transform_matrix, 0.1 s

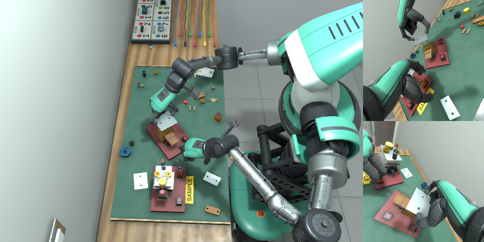R 579 34 151, -4 3 -100, 82 57 -1, 40, tips 16 10 114, 15 85 114, 6 45 63, -10 42 56, -22 42 51. L 459 178 124, 0 1 -100, -86 50 0, 63, tips 15 -7 124, 24 -86 125, 7 -85 125, -10 -40 66, -22 -39 60. Base. Camera 497 733 1157, 1 -57 -82, -100 -2 0
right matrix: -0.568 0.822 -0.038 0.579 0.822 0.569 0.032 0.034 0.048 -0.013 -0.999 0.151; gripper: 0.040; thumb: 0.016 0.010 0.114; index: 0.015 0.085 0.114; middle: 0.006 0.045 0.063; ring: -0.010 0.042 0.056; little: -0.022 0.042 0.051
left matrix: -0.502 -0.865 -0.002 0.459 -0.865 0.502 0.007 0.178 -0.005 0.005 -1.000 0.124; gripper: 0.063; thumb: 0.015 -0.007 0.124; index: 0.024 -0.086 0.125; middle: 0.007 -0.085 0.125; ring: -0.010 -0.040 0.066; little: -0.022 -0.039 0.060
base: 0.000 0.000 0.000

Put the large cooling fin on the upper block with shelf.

right matrix: -0.582 0.812 -0.039 0.578 0.812 0.583 0.032 0.035 0.049 -0.013 -0.999 0.147; gripper: 0.025; thumb: 0.016 0.022 0.112; index: 0.017 0.070 0.111; ring: -0.011 0.043 0.056; little: -0.021 0.041 0.051
left matrix: -0.502 -0.865 -0.001 0.459 -0.865 0.502 0.007 0.178 -0.005 0.005 -1.000 0.124; thumb: 0.015 -0.008 0.124; little: -0.021 -0.039 0.059
